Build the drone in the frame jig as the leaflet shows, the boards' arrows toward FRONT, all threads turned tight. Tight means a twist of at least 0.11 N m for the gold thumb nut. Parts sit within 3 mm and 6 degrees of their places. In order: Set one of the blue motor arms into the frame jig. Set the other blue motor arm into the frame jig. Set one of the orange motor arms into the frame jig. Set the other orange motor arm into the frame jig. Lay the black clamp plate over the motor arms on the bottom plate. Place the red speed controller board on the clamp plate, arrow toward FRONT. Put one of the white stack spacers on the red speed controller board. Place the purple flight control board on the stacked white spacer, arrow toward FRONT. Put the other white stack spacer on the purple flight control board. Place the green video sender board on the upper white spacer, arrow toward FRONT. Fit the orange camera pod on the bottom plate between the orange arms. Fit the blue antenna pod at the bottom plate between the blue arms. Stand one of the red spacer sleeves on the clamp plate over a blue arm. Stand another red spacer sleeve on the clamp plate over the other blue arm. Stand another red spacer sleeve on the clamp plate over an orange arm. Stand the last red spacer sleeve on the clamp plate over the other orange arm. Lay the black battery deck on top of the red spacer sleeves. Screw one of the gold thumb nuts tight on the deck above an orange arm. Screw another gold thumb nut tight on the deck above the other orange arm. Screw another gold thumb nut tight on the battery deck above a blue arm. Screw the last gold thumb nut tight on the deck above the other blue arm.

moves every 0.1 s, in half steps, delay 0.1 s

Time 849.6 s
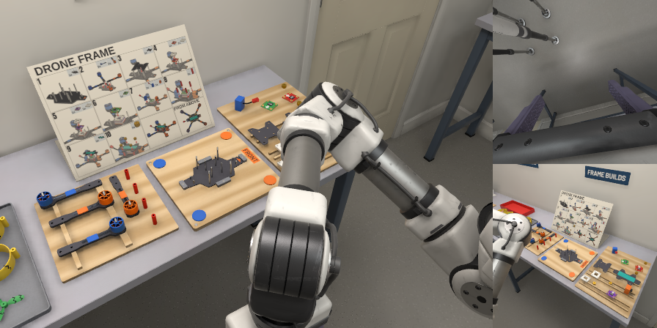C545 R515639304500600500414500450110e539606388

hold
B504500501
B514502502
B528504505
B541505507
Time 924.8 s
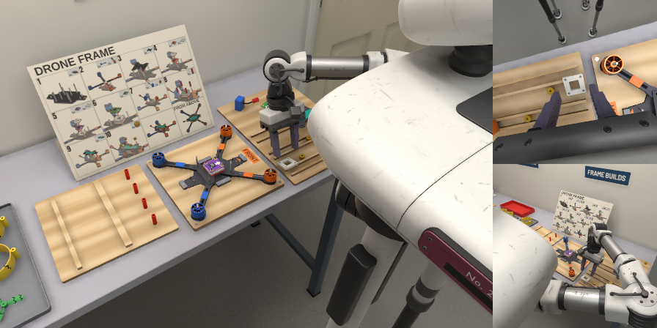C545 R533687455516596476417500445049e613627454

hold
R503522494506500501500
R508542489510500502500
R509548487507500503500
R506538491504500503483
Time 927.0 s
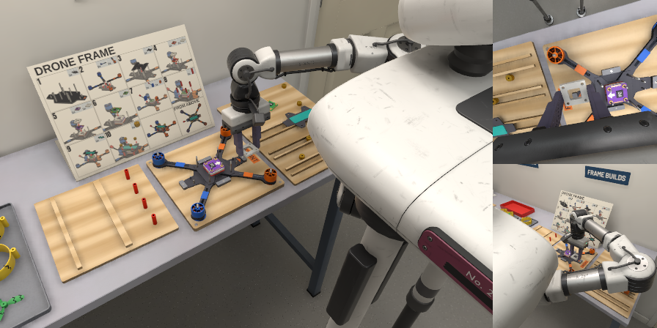C545 R502680447505600494418501443041e588620464

R403510484512500510500
R429516486509498508500
R459522492
R482524497502500502500
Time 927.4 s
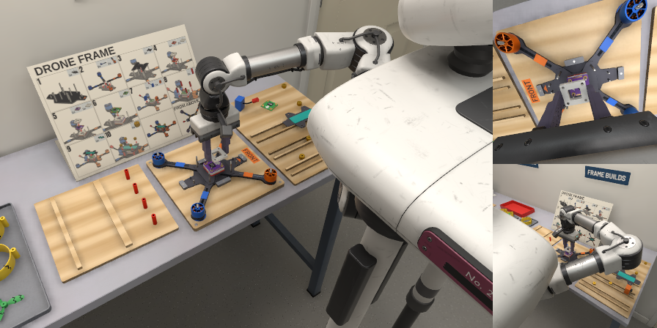C545 R487683444501600500418500443041e575619466

hold
R502506500
hold
hold
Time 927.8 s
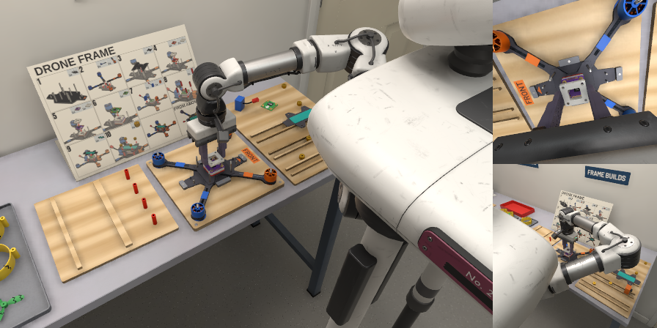C545 R486685444500600500418500443041e573620467

hold
R500502502
R500504502
R500508500
R500510500
R500512500
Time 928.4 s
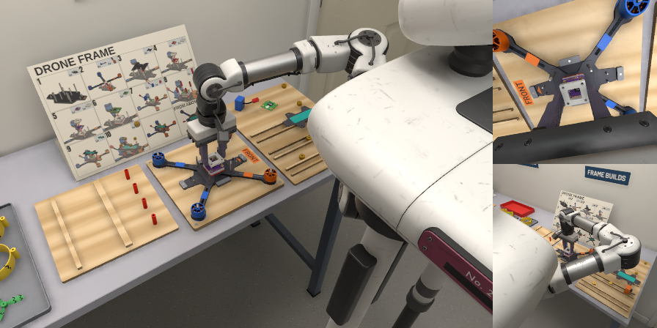C545 R486686444500600500418500443041e573621467

R500512500
R500512500
R500510500
R500510500
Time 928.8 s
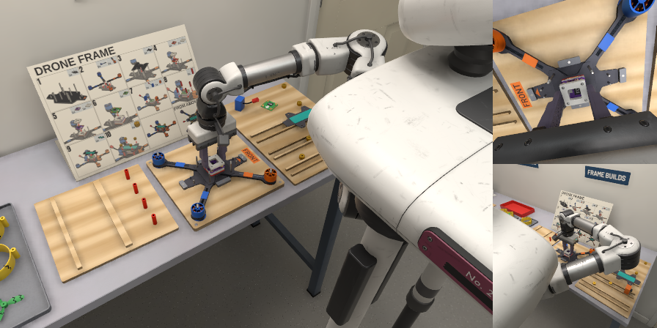C545 R486689444500600500418500443041e573622467

hold
R500504500
hold
hold
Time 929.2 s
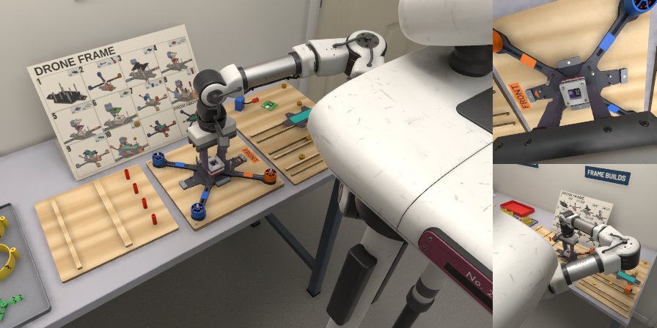C545 R486690444500600500418500443041e573622467

R500500500
hold
hold
hold
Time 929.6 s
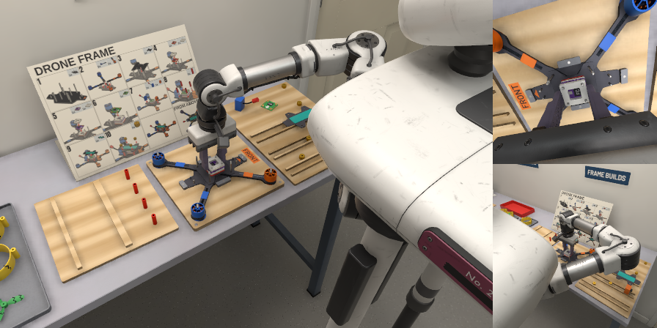C545 R486689444500600500418500443041e573622467

R500500500500500500510
R500500500500500500508
hold
hold
hold
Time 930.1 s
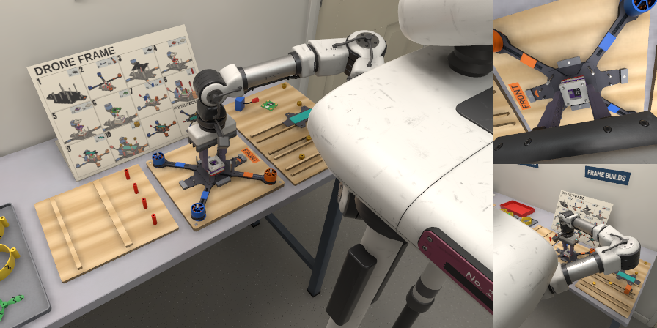C545 R486689444500600500418500443050e573622467

hold
R500498500
R500482500
R502460502502502500500
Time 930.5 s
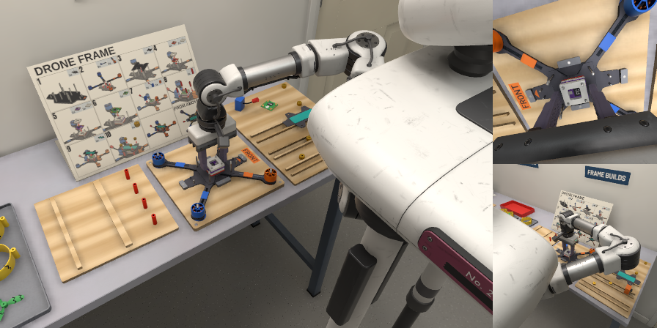C545 R486689444500600500418500443049e573622467

R507450516502516500500
R516454532500534500500
R528470556500558500500
R538484577500578500503
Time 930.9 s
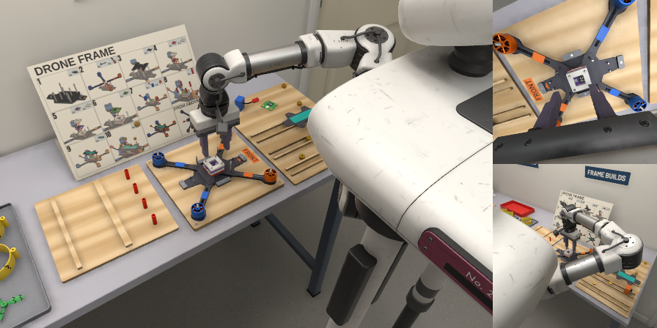C545 R488680448500600501410500457049e576618466

R545494586500590500500
R546498590500594500500
R546500590500594500500
R546502590500594500500
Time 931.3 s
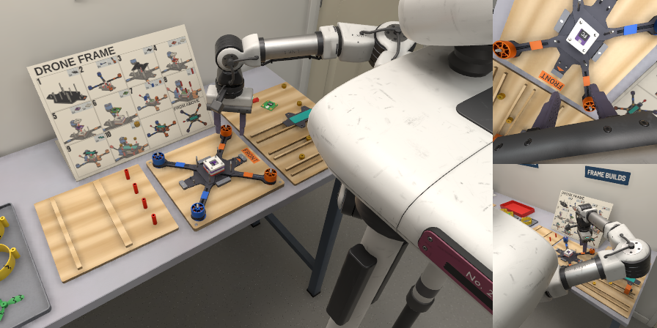C545 R497679466500600500402500518052e586614463

R546502590500594500500
R546502590502594500500e529516495
R546500590502594500500e527520497
R546502588500594500500
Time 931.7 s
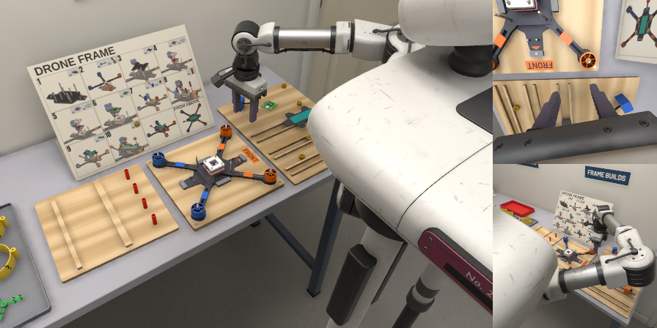C545 R508679486500600500440500580052e594616461

R546500590500596500500
R544500588502594500500
R544500588502594500500
R544500588500592500500
